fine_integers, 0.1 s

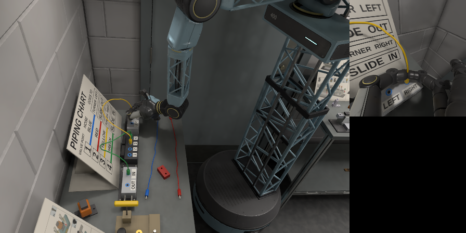R 716 -214 83, 55 -67 -49, -77 -64 0, 0, tips 0 -10 157, 30 109 168, 0 6 159, -30 109 169. Camera 958 721 955, -34 -65 -68, -92 38 9
71588,-21397,8348,21657,-10231,12639,0,0,-1040,15701,3034,10941,16815,0,614,15884,-3034,10923,16917

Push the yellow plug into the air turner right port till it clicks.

71345,-21370,6976,21696,-10215,12557,0,0,810,14406,3034,10153,17308,0,-2241,13685,-3034,10318,17259
